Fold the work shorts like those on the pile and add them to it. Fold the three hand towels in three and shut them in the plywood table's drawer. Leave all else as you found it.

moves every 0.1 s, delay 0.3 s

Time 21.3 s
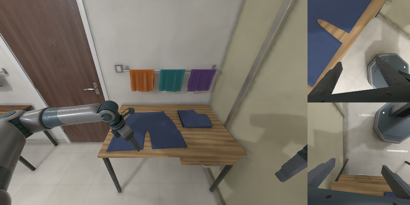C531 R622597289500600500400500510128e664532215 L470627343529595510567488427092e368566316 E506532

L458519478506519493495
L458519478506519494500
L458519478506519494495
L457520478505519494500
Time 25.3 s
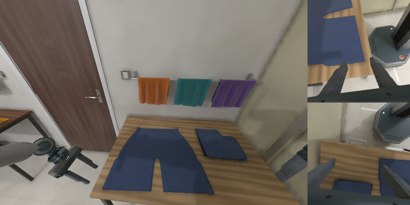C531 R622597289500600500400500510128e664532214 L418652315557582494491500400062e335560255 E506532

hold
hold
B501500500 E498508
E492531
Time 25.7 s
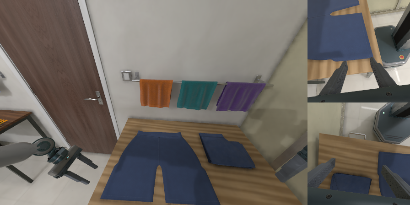C531 R622597289500600500400500510128e664532213 L418652315557582494491500400062e335560255 E506532

E485560
E480581
E480581
E486559
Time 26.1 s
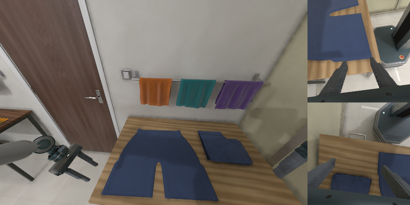C533 R622596291500600500400500509128e664532218 L418651316557582495492500400062e335560256 E505534

hold
hold
hold
hold
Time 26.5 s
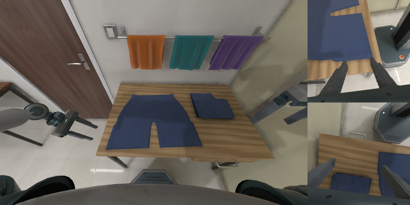C551 R617590304500600500400500501128e665526234 L411644313557582500499500400062e333554247 E501552

hold
hold
hold
R500500499
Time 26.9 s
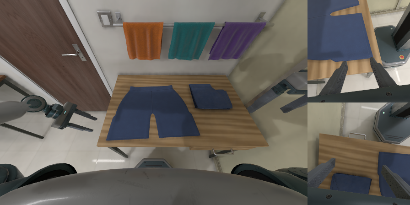C554 R616589306500600500400500500128e665525237 L410644313557582500500500400062e333553246 E500554

R500501500500501500500
R500503502500503501500
R500505505501506502500e502509503
R500507507502508502500e503515504
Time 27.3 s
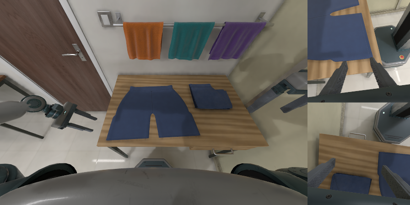C554 R616589306500600500400500500128e665525237 L410644313557582500500500400062e333553246 E500554

R500509509502510503500e503517505
R500512512502513503500e503518507
R499515514502515504500e503521508
R498517517502517505500e503525510
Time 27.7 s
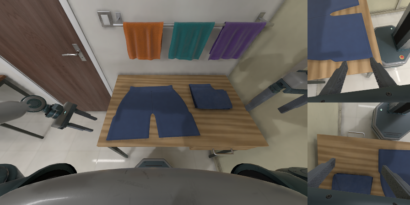C554 R616591308498600501400498507128e665527238 L410644313557582500500500400062e333553246 E500554

R496519519502519505500e503530513
R495521522502521506500e503532514
R494524524502522506500e502535516
R492526526501524507500e500537517
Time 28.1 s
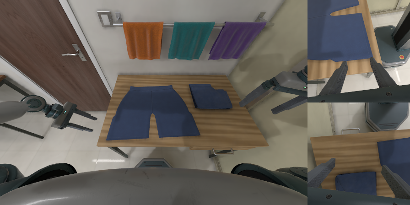C554 R615597314493600504404492525128e666534240 L410644313557582500500500400062e333553246 E500554

R489528528501525507500e499538521
R486530530500526508500e497539523
R483531533500527508500e495540525
R480533535499528508500e492540530
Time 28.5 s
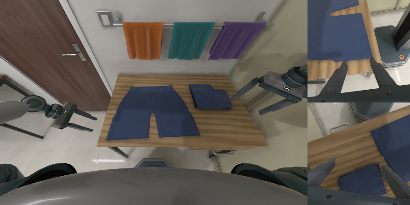C554 R613605323487599508415485550128e667546245 L410644313557582500500500400062e333553246 E500555

R476534536498529508500e490540532
R472535537498529508500e487540534
R467535538497529508500e485540535
R463535539497529508500e481538539
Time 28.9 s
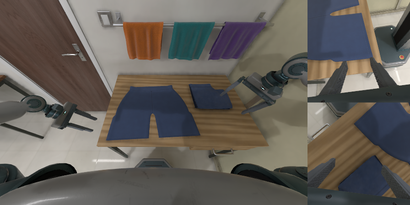C554 R607617335481597512438479575128e665560254 L410644313557582500500500400062e333553246 E500554

R458535540496529508500e477538542
R455534540496529508500e474535543
R451532539496529507500e471532545
R447530539497528506500e468528546
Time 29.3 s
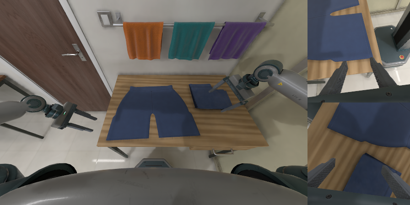C554 R595630348476596515470478593128e660573266 L410644313557582500500500400062e333553246 E500554

R442528538497527506500e465526547
R439526537497527506500e462522548
R437523535497526506500e459519548
R435520534498525505500e457515547
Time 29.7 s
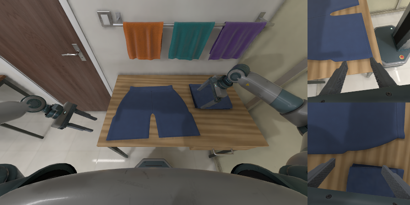C554 R578641362474595519505482598128e650585282 L410644313557582500500500400062e333553245 E500555

R434517532499524505500e454512546
R433515530500524505500e453508545
R432511528501523505500e451505543
R433508526502521504500e450501541
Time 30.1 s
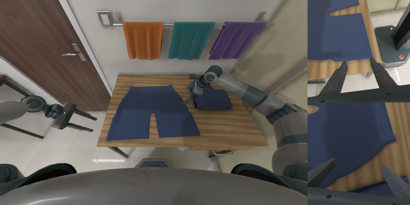C554 R556650375474594523536488592128e637592298 L410644313557582500500500400062e333553245 E500554

R433504524503520504500e449498539
R435503521504519505500e449495536
R436500519505518505500e450493533
R438497518506517506500e451491530
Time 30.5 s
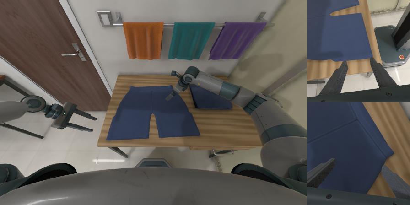C554 R532654385477592530560490579128e620594314 L410644313557582500500500400062e334553245 E500554

R440495516506515506500e451489528
R443493514506514506500e452487525
R446492512507513506500e453486522
R449491510507512506500e455486519
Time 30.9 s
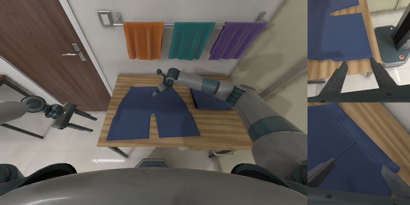C554 R510654392479589540577490563128e602592326 L411644312557582500500500400062e334553245 E500554

R452490509507510507500e458486516
R455489508507509507500e461485514
R459488506507508507500e464487511
R462488505507507506500e464486510
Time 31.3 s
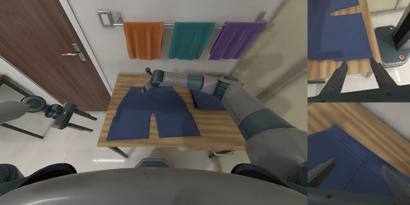C554 R490652396480584550586491550128e586587334 L411644312557582500500500400062e334553245 E500554

R466489504506506506500e468487508
R469489503506505506500e472489506
R473490502505504505500e475492504
R477490501505503505500e478491504
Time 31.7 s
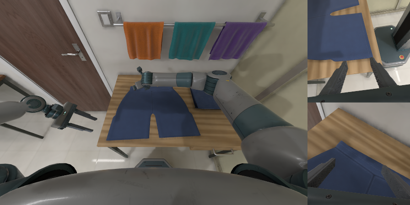C554 R476649399479578558591495541128e573582338 L411644312557582500500500400062e334553245 E500554

R481491501504502504500e481492503
R485494500503502504500e484494502
R489494500e487497501
R493496500501501502500e491497501
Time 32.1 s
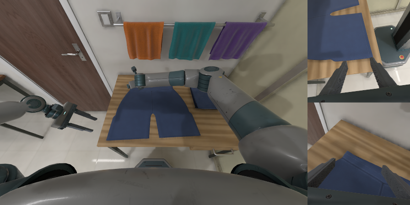C554 R466646400477573564593498536128e564578340 L411644312557582500500500400062e334553245 E500554

hold
hold
hold
hold
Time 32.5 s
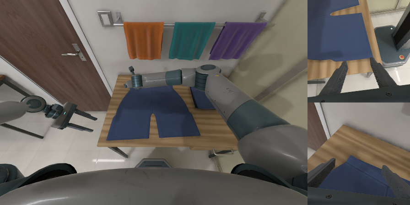C554 R462644400476571566594500534128e560576341 L411644312557582500500500400062e334553245 E500554

hold
R501498497
hold
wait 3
R499510506501503500483 L509510497
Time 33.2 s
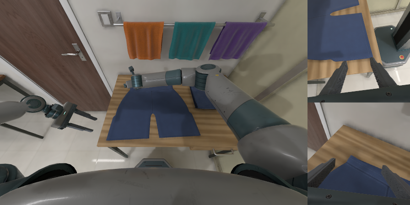C554 R462644400476571566594500534128e560576341 L411644312558582500500500400062e334553245 E500554

R496521514501506500466 L517521496
R492530520501508500500 L523530494
R491530522501509500483 L524532494
R491531521500509500500 L524532494
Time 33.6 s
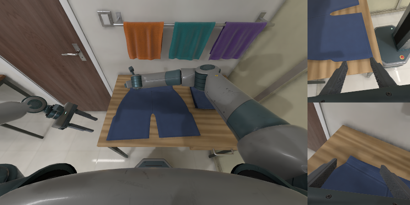C554 R462646401477571567595500533104e559576341 L412645312557582500501500400062e334553245 E500554

R492530521500509500483 L525532493501500500497
R493530522501509500500 L525532493
R493529520501508500500 L523530494
R495523514 L516524496
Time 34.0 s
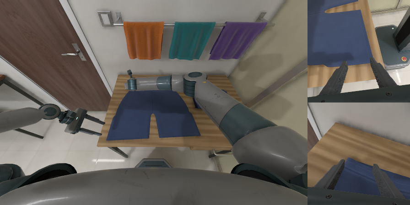C554 R459657409484571569597500522063e549584337 L420657310558582500500500400062e335559251 E500554

R498516507 L509517497
R501511502501501500500 L503512498500500501500
R502509499 L502510499
R501509499 L501509500
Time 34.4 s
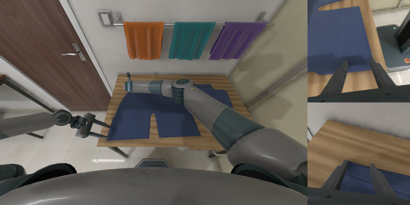C554 R456667416490571570599499514060e536590332 L427667309558582501500500400059e337566257 E500554

R500509500 L500509500
R500510500 L500509499
R501510499 L500510499
R501511499
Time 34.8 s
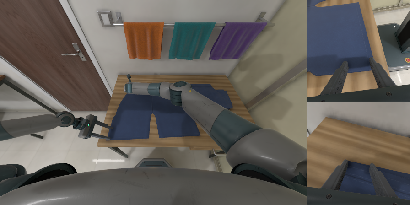C554 R456671416491570571599499513060e533593331 L427671309557582500500500400059e338568259 E500554

hold
hold
hold
R501506499 L500506499
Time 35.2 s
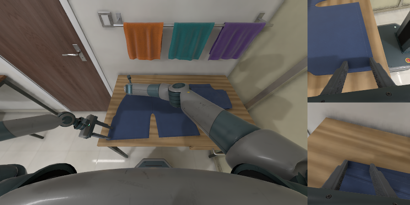C554 R455671418490569572599500513060e531594331 L427672310558582500500500400059e338569261 E500554

R501502499498500499490 L500502499500500501492
R502502500498500499490e500495501 L500501500
R504502500498500500490 L501501502501500501490
R506502500499500500495 L501501502
R507502500499500500490 L501501503500500501494
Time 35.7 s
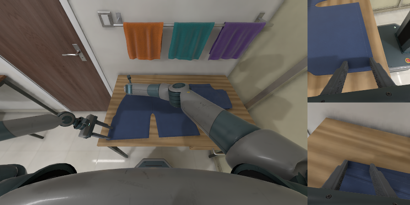C554 R455671417490569572599500513060e531594331 L427672310558582500500500400054e338569261 E500554

R507502500 L501501504
R507502500499500499490 L501501504500500501493
R508502500499501499490 L501501504
R507502500500501499495 L500501503501500500493
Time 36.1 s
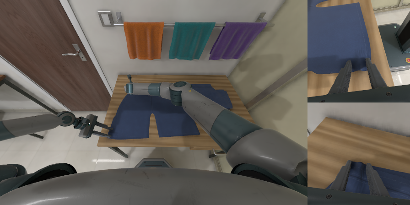C554 R456671417490570571599500514040e533593331 L427671310558582500500500400038e338569261 E500554

R508502500 L500501504
R508502500500500500492 L500501503500500500493
R508502501 L501501504
R507502501499500500493 L501501504500500501493
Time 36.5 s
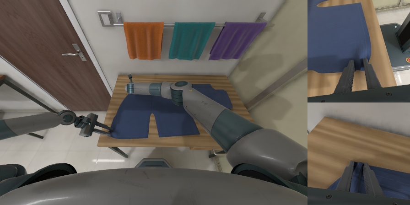C554 R458671417490570571599500514026e534592332 L427672312558582500500500400025e339569262 E500554

R507502501 L500501504
R507502501499501500496 L500501503500500501495
R507502500 L500501503
R508502500500501499495 L501502503
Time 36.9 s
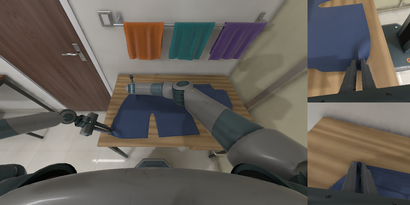C554 R459671417490570571599500514012e536593332 L427671313558582500500500400012e339570262 E500554

R508502501500500499495 L501501504
R508502501 L501501504
hold
hold
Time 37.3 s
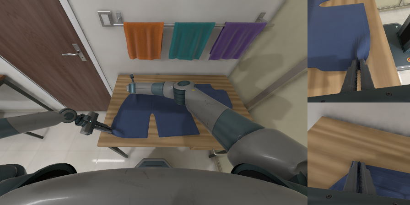C554 R461671417490570571599500514008e538592332 L427671315558582500500500400008e339570263 E500554

hold
hold
hold
R504497500 L502494499
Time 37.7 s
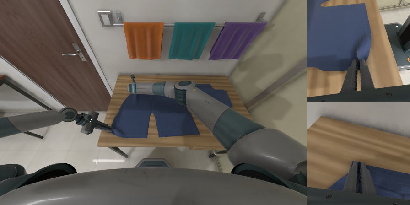C554 R462671417490570571599500514008e539592333 L427671316557582500500500400008e339571264 E500554

R505492499 L503486499
R505487499 L505479498
R504484499 L506476497
R505484498 L508475497e498489500
R506486499 L511474499
R506487499 L513473500
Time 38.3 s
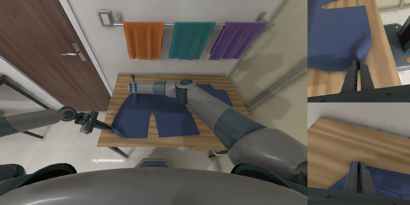C554 R463669417491570570599499514008e541591333 L428668315557582500500500400008e339569262 E500554

R506487500 L515473500
R507487499 L515473500
R508487499 L515473499
R509487499500500501500 L519473500
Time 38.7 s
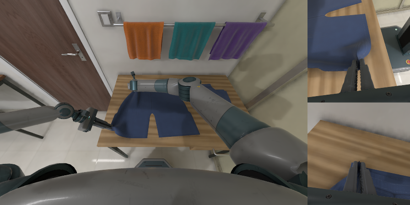C554 R464664417491570570599499514008e544589335 L431659315557582500500500400008e338565262 E500554

R510488500499501502500 L523474500500500501500
R512488500 L528475500
R512489500499501502500 L529475500500500502500
R512489499499500502500 L529475500500500502500
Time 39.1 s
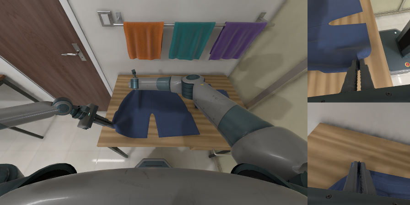C554 R466660417490570570599500514008e547586336 L436650315557582500500500400008e338564263 E500554

R513489499499500503500 L528475500500501502500
R512489499499500503500e514492504 L528475500500501502500
R512489500 L528475500500500502500
R512489500499501502500 L529475500500500502500
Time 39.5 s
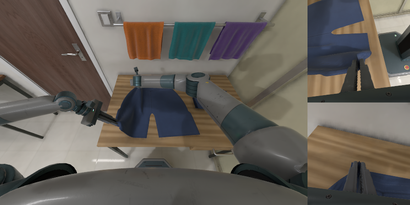C554 R470657417490571570599502513008e553585338 L445642316555583500500500400008e340565269 E500554

R513489499499501502500 L529476500500500503500e516497536
R515491500498501503500 L531479500500500503500e521498540
R516492500 L535483500500500504500e524502544
R518493500498500503500 L537486500500500504500
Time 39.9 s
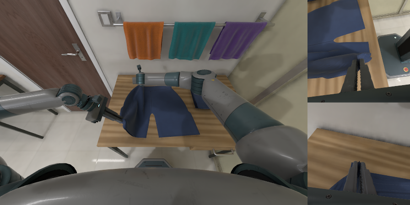C554 R474653417488572569599505512008e558582339 L455633316553585500500500400008e344566279 E500554

R518493500499500503500 L538487501500500504500
R519493500499501503500 L538487500500500504500
R519493500499501503500 L538487500500500504500
R519493500499501503500 L538487500500500504500
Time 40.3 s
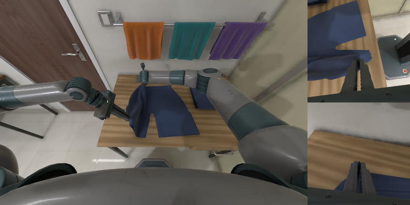C554 R479651417486573567599508511008e564580339 L466627317549587500500500400008e352566294 E500554

R518493500498501503500 L538487500500500504500
R518493499 L538487501501500504500
R518493500498501503500 L538487500501500504500
R518494499 L538487500501500504500
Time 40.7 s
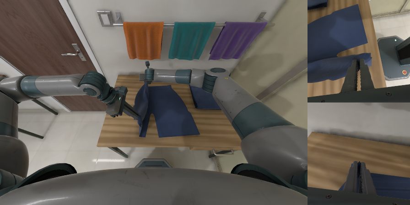C554 R485649418484573567599512510008e572579339 L479623317545589500500500400008e365567310 E500554

R518494500499501503500 L538488500500500504500e550486534
R518497500499500503500 L538494501500500505500e551490531
R518499500499500503500 L538501501500500505500e550495527
R518502499498500503500 L537506500500500504500
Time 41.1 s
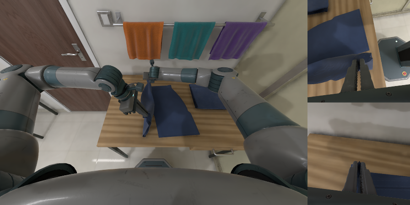C554 R491647418483574565598515509008e578578338 L492619318540592500500500400008e381565324 E500554

R517503499498501503500e515500496 L537508500500500504500
R517504499498501503500e514500496 L537507500500500504500
R517503499499501503500e514500496 L537507500501500504500
R518503500499500503500 L537508500501500504500
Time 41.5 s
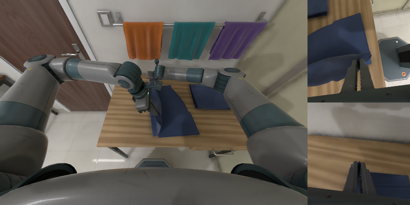C554 R497646418480574564598519508008e584578337 L504618318535594500500500400008e399562334 E500554

R517503500499500503500 L537508501501500504500
R517503500498500503500 L537507501500500504500
R516503499498501503500 L537507501500500504500
R517503499 L536507501500500504500
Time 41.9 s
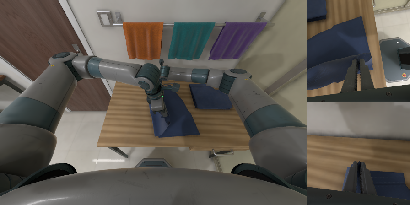C554 R503648418478575563597522507008e590578335 L517621319530595500500500400008e416563340 E500554

R516503499499501502500 L536508500501500504500
R514505500499501503500 L533512500
R512506500498501504500 L529516500501500502500
R511507499 L525520500500500502500
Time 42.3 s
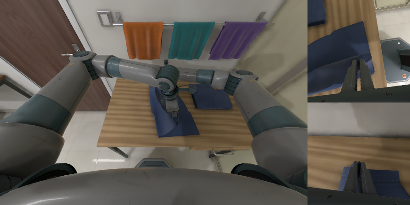C554 R509650418476575561596526506008e595579333 L530624320524597500500500400008e433563342 E500554

R510507500499500503500 L524521500500500502500
R510507500499500503500 L525522500
R510507500499501504500 L525522500500500501500
R509507499499501504500 L525522500500500502500
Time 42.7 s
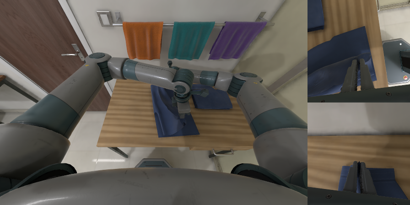C554 R514652419474576560595530504008e599580331 L541630320521598500500500400008e445565342 E500554

R509507499499501504500 L525521501501500502500
R510507499499500503500e506501497 L525521501501500502500
R510507499498500503500 L524522500
R508508499499500503500 L520523500500500501500
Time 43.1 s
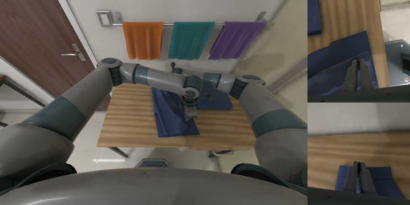C554 R517655419471575559594534503008e602582329 L550638320518598500500500400008e455570340 E500554

R507508500499501503500 L516524500
R506509499 L514525500
R506508500500501502500 L513525500501500500500
R506509499500501502500 L513525499e517510492
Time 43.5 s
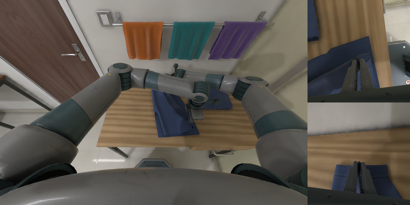C554 R521658419468575558593537502008e605582328 L558646321516599500500500400008e465574337 E500554

R507509499500501502500 L514526499501500501500e517511491
R507509499500500502500 L514525500
R506508499500500502500 L513524500
R503505499 L508516500
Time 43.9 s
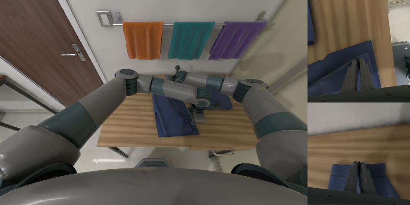C554 R523661419467575558592540501008e606585326 L563655321515599500500500400008e470579335 E500554

R501502499
L500501499
hold
hold
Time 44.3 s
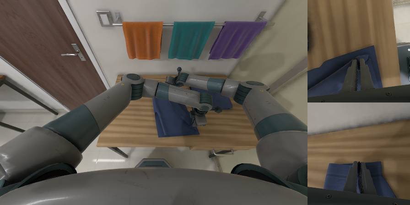C554 R525664419465574558591542500008e607586325 L568663322514599500500500400008e475583331 E500554

hold
hold
R498499499
R497498499
hold
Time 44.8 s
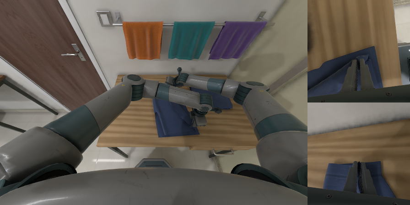C554 R526665419465574558591542500008e607586325 L568664322514599501500501400008e476583331 E500554

hold
hold
R496494499500500499500 L492487499
R493489499500500498500 L485475498
R490485498500500497500 L479465498
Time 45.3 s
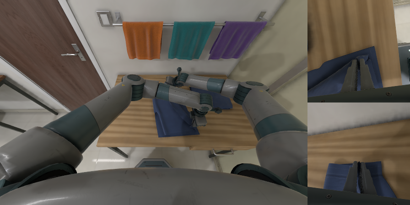C554 R525664419466574558591542500008e607587325 L569664322514599501500501400008e476583331 E500554

R488484498500500497500 L477463497
R489484498500500497500e492490508 L477463497
R490485499500500497500e491491508 L478464497
R489487499501500497500e491492507 L476468498
